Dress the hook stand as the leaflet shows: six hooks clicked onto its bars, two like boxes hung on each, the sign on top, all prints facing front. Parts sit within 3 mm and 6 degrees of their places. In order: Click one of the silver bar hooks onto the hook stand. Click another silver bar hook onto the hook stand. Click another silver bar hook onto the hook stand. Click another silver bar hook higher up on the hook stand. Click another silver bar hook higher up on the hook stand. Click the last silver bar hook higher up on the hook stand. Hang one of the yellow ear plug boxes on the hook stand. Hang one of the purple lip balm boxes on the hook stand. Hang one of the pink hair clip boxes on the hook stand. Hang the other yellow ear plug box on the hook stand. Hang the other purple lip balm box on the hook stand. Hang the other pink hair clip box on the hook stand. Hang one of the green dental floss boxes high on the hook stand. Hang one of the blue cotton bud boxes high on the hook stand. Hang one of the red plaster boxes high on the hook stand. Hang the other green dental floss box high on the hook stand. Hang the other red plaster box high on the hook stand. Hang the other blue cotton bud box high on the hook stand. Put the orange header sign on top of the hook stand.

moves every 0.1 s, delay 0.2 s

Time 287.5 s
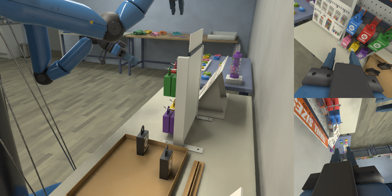C522 R531501498521579557406501534024e467511441 L487559520584554505511492401046e372574513

hold
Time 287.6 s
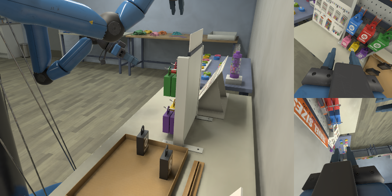C522 R531501498521579557406501534024e467511441 L487560520584554505511492401046e372574513

done
